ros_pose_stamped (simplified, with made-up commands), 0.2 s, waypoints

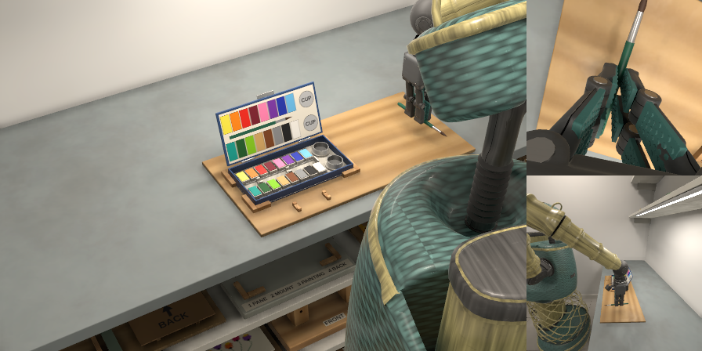R 653 -189 831, 1 -1 -100, -37 93 -1, 7. Camera -638 466 1827, 75 -18 -64, -23 -97 -1
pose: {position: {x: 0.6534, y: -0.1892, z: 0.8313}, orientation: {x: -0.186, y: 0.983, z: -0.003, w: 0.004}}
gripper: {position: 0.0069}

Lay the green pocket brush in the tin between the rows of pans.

pose: {position: {x: 0.6454, y: -0.1513, z: 0.8457}, orientation: {x: -0.255, y: 0.967, z: -0.003, w: 0.001}}
gripper: {position: 0.0000}
